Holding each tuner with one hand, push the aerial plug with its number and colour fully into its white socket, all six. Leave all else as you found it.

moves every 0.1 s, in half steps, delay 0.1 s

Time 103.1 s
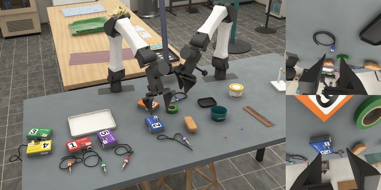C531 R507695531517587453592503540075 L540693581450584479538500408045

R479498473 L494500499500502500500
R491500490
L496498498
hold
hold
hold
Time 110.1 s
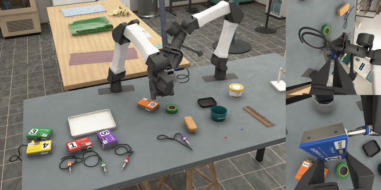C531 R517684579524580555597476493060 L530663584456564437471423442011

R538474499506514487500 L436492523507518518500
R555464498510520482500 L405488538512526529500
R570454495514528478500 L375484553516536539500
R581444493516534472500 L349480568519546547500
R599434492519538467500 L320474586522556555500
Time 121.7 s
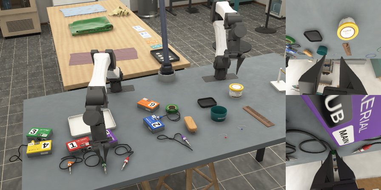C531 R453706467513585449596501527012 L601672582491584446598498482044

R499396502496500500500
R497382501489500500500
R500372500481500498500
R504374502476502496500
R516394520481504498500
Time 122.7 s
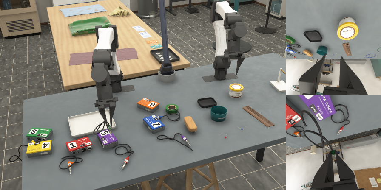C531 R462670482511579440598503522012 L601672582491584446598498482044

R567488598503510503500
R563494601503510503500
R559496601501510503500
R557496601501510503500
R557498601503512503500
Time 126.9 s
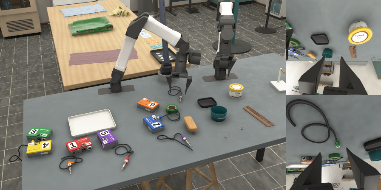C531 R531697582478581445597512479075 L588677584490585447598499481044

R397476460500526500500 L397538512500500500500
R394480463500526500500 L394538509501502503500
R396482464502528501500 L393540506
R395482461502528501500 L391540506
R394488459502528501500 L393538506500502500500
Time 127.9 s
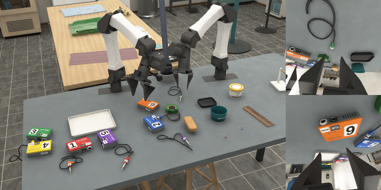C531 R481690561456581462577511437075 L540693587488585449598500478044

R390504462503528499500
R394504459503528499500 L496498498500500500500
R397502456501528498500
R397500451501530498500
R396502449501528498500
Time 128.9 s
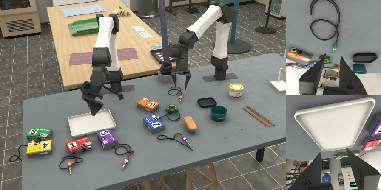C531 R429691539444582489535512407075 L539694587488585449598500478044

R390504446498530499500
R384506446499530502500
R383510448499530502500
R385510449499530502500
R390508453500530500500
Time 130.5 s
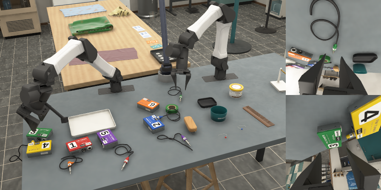C531 R379692516444581515488509401075 L539694587488585449598500478044

R484542506503500499500 L504538502
R479552508503500497500 L505542498503498499500
R475556507 L502542494
R473554506 L499536491
R477544503501500498500 L499528491
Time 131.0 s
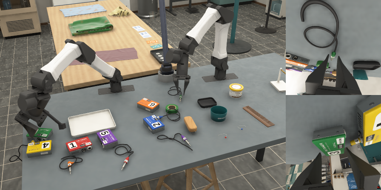C531 R374701517444582516487510401075 L539702587489586449598500479026

R483532504 L499518493
R492518503 L500510496
R497510503
hold
hold
R497504501500500500460 L500510496500500500473
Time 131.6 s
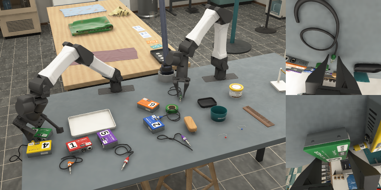C531 R371706517445582515488510401075 L539704586489586449598500479027

R496502500500500500460
R497502503500500500460 L499510497
R497500503500500500490 L502508501
R497490501500500500490 L501498498
R498474499500500500490 L501482498502500501500
R503448497498498499500 L501452498
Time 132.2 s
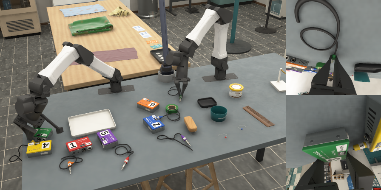C531 R371705517444582515488510401060 L539704585489585449598500479011

R513430501494494498500 L501424498
R537428511492486492500 L497410497497504501500
R559434519491478485500 L499414497499508497500
R580448528493472482500 L503426497502516490500
R589460531493470480500 L503438497503526484500
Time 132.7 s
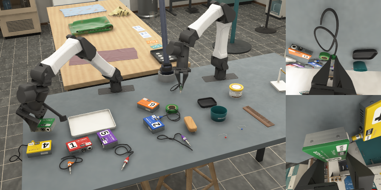C531 R378694520449586509497509400060 L540689585488586450597500477011

R595474536494468478500 L503452497502532481500
R595484538497470477500 L503466499502534481500
R596492541497470477500 L504476500500534480500
R597494542499468478500 L504480500498534480500
R597492544499468478500 L503482499498534480500
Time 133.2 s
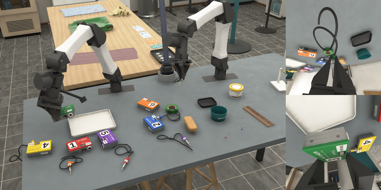C531 R401690528466594495523503403060 L541678585489588454587486453011

R596488541501470477500 L503484497496534479500
R596488541503470477500 L503484497493534480500
R595490538503468477500 L503486499493534482500
R597490542504468476500 L501482498492534483500
R597488544506468476500 L502478496490534483500
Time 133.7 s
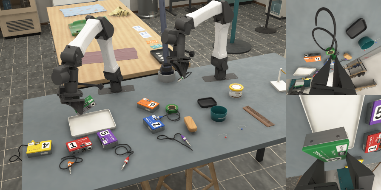C531 R424689538487599491548498412060 L542674585491588453566470431011

R595488543507470479500 L503478497487534484500
R593488542507470479500 L505480498487534484500
R595490543509468478500 L505480498487534486500
R595492543511468479500 L503482497487532486500
R597492548511468479500 L503484497484532487500
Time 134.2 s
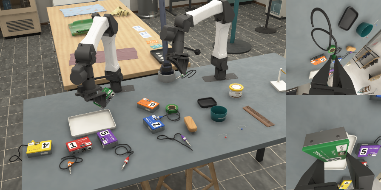C531 R447687548507600496568492427060 L542670584489585449539456419011

R598492551514468478500 L504482495484532487500
R601492550516468478500 L504482495483532488500
R604490547518466479500 L502482496482532490500
R605488545517466481500 L503484497482532490500
R603488544519468482500 L503482497482530490500
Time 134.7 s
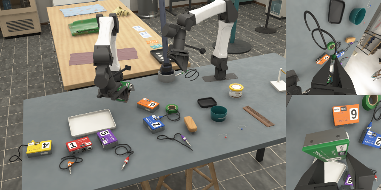C531 R471686559523596512584486448060 L543667583483580442512443419011

R602486546520470483500 L503482497482530492500
R603484549520468483500 L503482499481530494500
R602484550522468485500 L503484499480530496500
R604486551523468486500 L501484498482530497500
R607488550523468488500 L501484498482528497500
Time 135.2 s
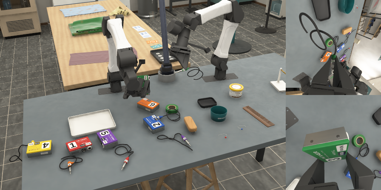C531 R495684570529589535594481472060 L544663583472572437487432428011

R603488549522470490500 L496486500484526497500
R584488543519476491500 L487494501486522498500
R559490534516482494500 L473500502490516498500
R534492523 L471502503494510499500
R518494510507498499500 L473500502
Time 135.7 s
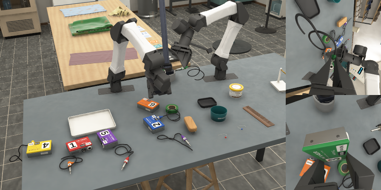C531 R515682579524581554597476492060 L541661583461565435473424441011

L483498499497500503500
hold
hold
L498498499500500500500
hold
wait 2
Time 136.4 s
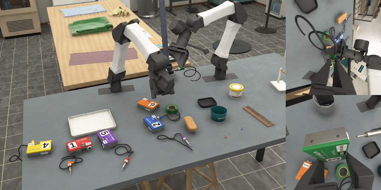C531 R517683580523580555597476493060 L538661583460564435472423442011

L494500499501500503500
L488504502500502504500
L481504505502504505500
L477504503502504505500
L475504502500502504500
L474500500
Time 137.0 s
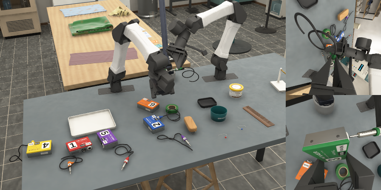C531 R517683580523580555597476493060 L535663584457564437473424442011

L477498499
L483496499
hold
L494496499
hold
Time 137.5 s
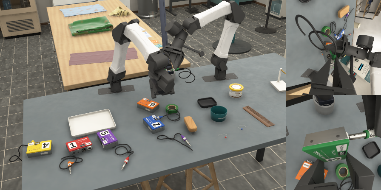C531 R517683580523580555597476493060 L532663584456563436473423442011

hold
hold
R510490502504504495500 L485496504500502504500
R520488500503508493500 L469496511503508508500
R536480498506514487500 L440492522507516518500
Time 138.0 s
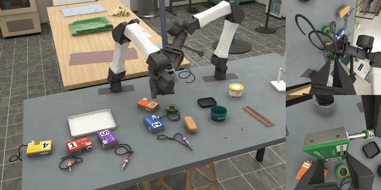C531 R517683580523580555597476493060 L531663584456564436473423442011

R553472494508522482500 L408488537510526528500
R571462491512528477500 L375482549515536537500
R585454489513532471500 L350476562518546545500
R603442488517538466500 L321468578522556555500
R618432488519544460500 L298460596524566565500
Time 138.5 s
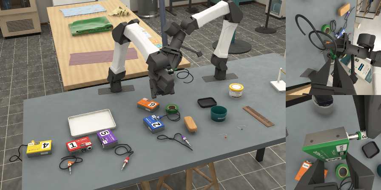C531 R518682580525579556596475492060 L528663585455564438473424441011

R627424487521546457500 L287452607526570572500
R632418482522546453500 L285444615529574575500
R632416481 L285442615529574575500
R630418482 L292442611527572575500
R614432482517540460500 L316452595524564567500
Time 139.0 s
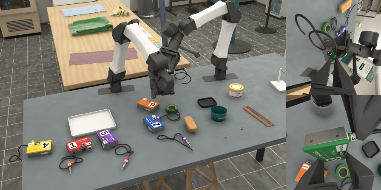C531 R519682581526578556596475490060 L525664585453564439473424441011

R598446485515536465500 L341464578521552557500
R582456487513530471500 L365470562518542549500
R566466489509524478500 L388478548513534540500
R550476491508518482500 L413484535511524531500
R531484494506512487500 L438490523506516522500
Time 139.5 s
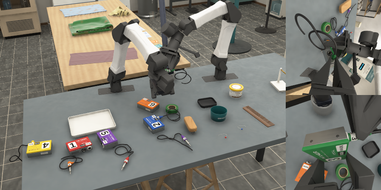C531 R518682581525579556597476491060 L526664585455564438472424442011

R515492496501506492500 L465494511502506512500
R502502496499500497500 L492498499499498502500
R484508497499492502500 L520500489494492493500
R472510499498488506500 L538502483493486486500
R486504498497492503500 L519502491495492491500
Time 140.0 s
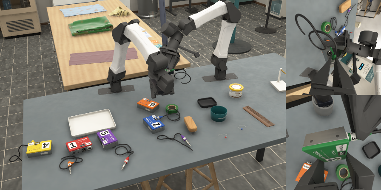C531 R517683581524579557597477492060 L526664584456564436473423442011

R502496496499498497500 L496502498498500499500
R505496498499500497500 L494500499499502502500
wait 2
L494500499499500502534
hold
R503494497
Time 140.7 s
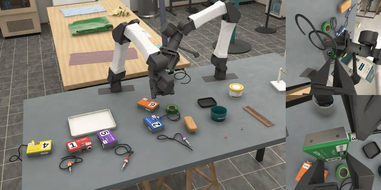C531 R517683581524579556597476492060 L526664584456564436472423442022

hold
R501496498501502498500 L497494501
R494496499500502500500 L507484509
R483494499497504501500 L520470519
R455488498492512503500 L538458534501498503500
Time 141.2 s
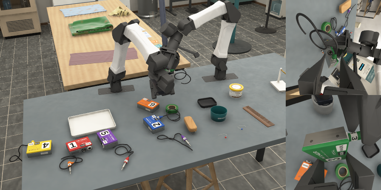C531 R517683580524580555597476492060 L526664585456564436472423442045

R426480495489520504500 L553452540504494502500
R408474491484526506500 L559466530508484501500
R400474490483530508500 L558486512513474501500
R399472492483530508500 L555506499519468502500
R398472493486532512500 L552512496521466502500
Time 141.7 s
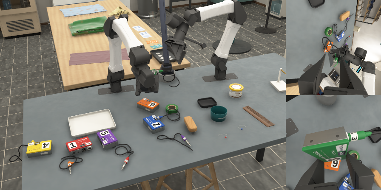C531 R500681576528587540596479479060 L538657591462567436479426436045

R399472492486532512500 L553512494521464507500
R402472491486530513500 L553512494521464507500
R408474487484530513500 L555512493520464509500
R413476485484530513500 L553510492519466510500
R413478480485530515500 L553510494517466512500
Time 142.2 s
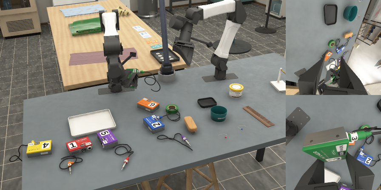C531 R476676572525595518589485457060 L551660590477576440503439421045

R413478476485530515500 L552510496517464512500
R412480471487532516500 L552512496516464513500
R415482470488532517500 L552514496518464514500
R415482464488530519500 L552516496515464515500
R416482457488530519500 L552516496515464515500
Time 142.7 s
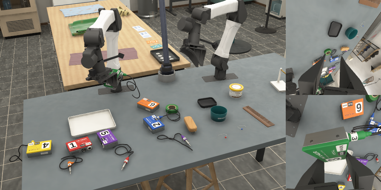C531 R454672565513599501576491435060 L563663589486583446533452419045

R412482451489530521500 L552516496513464516500
R408484450489532521500 L552514496512464518500
R409484448491532522500 L549512497509464519500
R410484446490532524500 L547512496509464519500
R407482443490530524500 L547514496507466520500
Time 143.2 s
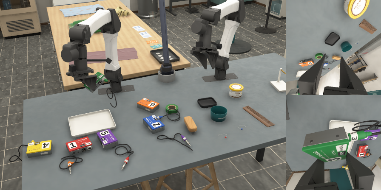C531 R432669554493599492558498418060 L576666587490586451563467429045

R400482440492532525500 L548514494507464520500
R397480436493532525500 L545514496504464521500
R394480433493532525500 L546514494502464520500
R396482432493530525500 L548512494500466520500
R396484434495530526500 L547510492500464520500
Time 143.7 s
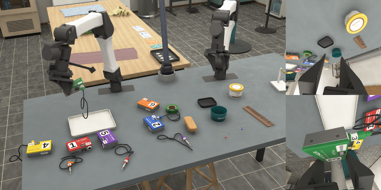C531 R408666540470595493535504406060 L587670586490587452585482451045

R399490437496530524500 L547510492498464521500
R398498439496528524500 L544512493498466521500
R408522445497524523500 L537510496497472516500
R424548454496520520500 L528506497497480512500
R441574466498518514500 L516504498
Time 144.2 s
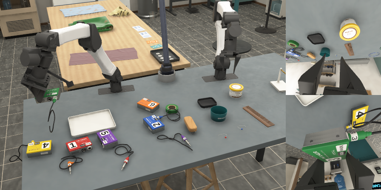C531 R384666525451587501511508401060 L598672584491585448597496477045

R449594472502514512500
R460606481503512508500
R467602490501510509500
R476588505499508508500 L500500500499500502500
R483576514
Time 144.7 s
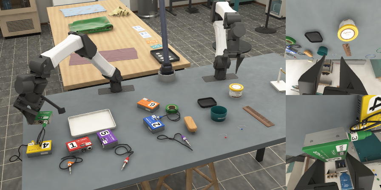C531 R374689520445583509500510401060 L600672584491584447598499482045

R489566515
R493552510
R494534504
R498524504501500503500
R498514504502500501500
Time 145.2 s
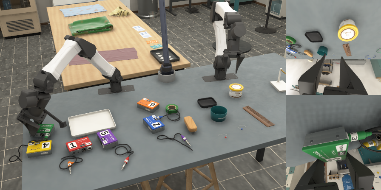C531 R372705523443582509497509400060 L600672584491584447598499482045

hold
hold
hold
hold
hold
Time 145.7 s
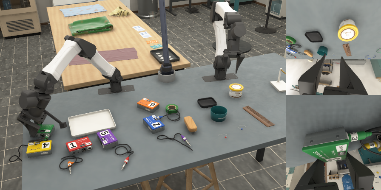C531 R372706522443582509498509400060 L600672584491584447598499482045

hold
R500516504503500499515
R503516503
R511498500
R523474497500500500500
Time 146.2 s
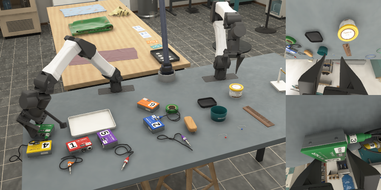C531 R372706522443582509498509400075 L600672584491584447598499482045

R545448491500498500500
R562426483499492502500
R578428470499480502500
R587444459498470499500
R597466452498464499500
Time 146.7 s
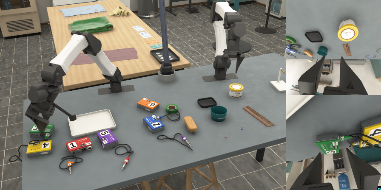C531 R386694518443582504507510401075 L600672584491584447598499482045

R600480454500462500500
R602492455501460498500
R601498452501462498500
R603502448499462497500
R604504449499460497500
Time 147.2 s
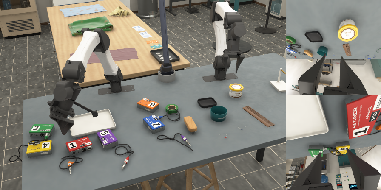C531 R410692506446583486538510408075 L600672584491584447598499482045

R604508451501460498500
R605510453501460498500
R605512453501462498500
R606510452501460498500
R606508450501460498500
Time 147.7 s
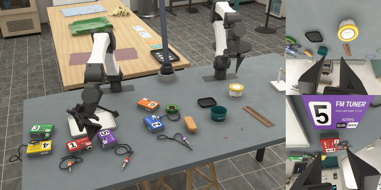C531 R436693494455584469566508426075 L600672584491584447598499482045

R606506450501460498500
R607508448501460498500
R606512450501460498500
R605522453501462498500
R600526456501462498500
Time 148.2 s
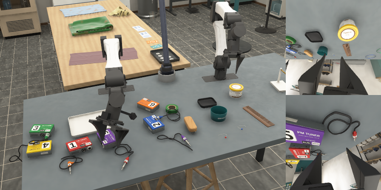C531 R461695481469584456587508452075 L600672584491584447598499482045

R581524463501468498500
R561514470498476499500
R538506483
hold
hold
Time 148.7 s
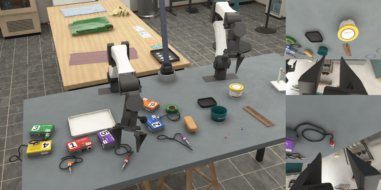C531 R476698475478584451595507470075 L600672584491584447598499482045

hold
R499516502503498499500
hold
hold
hold
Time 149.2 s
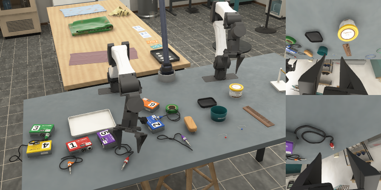C531 R476698475479584451595506471075 L600672584491584447598499482045

R492508509503498499500
R482512521503496499500
R475522539505494498500
R471530548508492497500
R472526549
R478514541504496500500
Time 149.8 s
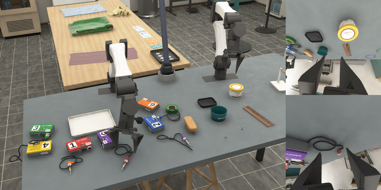C531 R472702481482586452597506475075 L600672584491584447598499482045

R483500534
R483502534
R486500529
R488498523
hold
